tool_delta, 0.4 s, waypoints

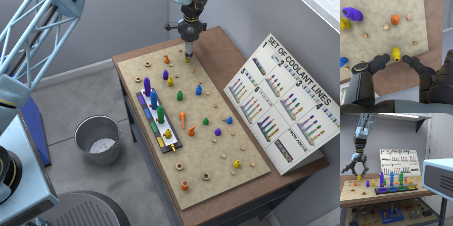R 80 878 922, -1 100 6, 1 -6 100, 31, tips 0 -29 176, 30 125 157, 0 26 178, -30 124 157. Base. Camera 957, 0 83 56, 100 0 0

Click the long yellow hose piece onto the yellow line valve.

R500500503500500500498t500502500i500500500m500499501r500500500 B500500500
